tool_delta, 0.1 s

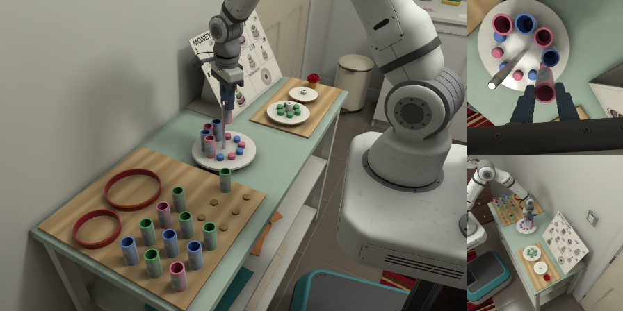R -18 545 942, 0 100 0, -49 0 87, 27. Base. Camera 1447, 0 62 79, 100 0 0

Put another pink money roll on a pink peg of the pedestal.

R499500528500500500498 B500500500
